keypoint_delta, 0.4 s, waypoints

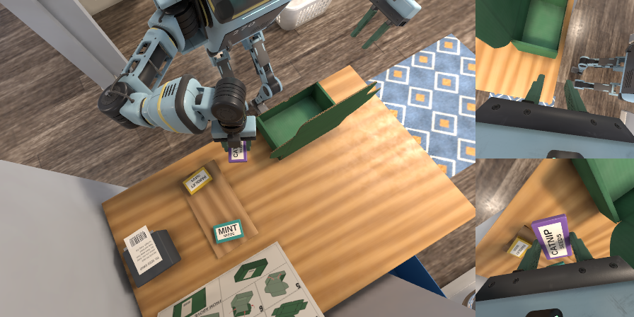R -50 610 200, 0 98 -18, 100 0 2, 55. L 313 532 491, -43 87 -25, -51 -1 86, 40. Base. Camera 1581, -8 96 26, 100 8 0

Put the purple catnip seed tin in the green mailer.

R637500583537500477500499536 L500499500501500499501500499 B500500500
